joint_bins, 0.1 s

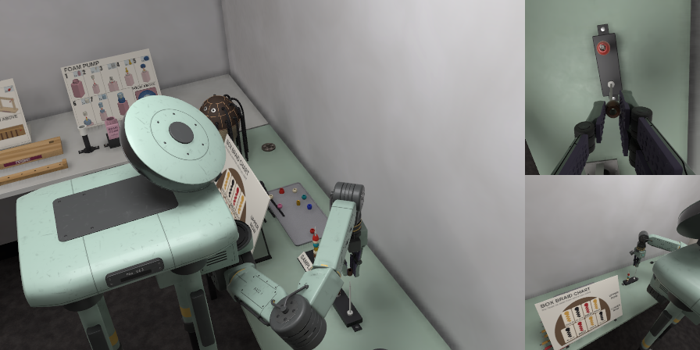R joints 88 105 -62 130 -61 100 -31, 528 -98 969, 1 0 -100, 99 -17 1, 15. Torso joints 608. Base. Camera -27 -1117 2096, 26 78 -57, 93 -37 -9

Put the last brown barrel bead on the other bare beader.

130 129 128 128 129 127 126 1 129 128 128 128
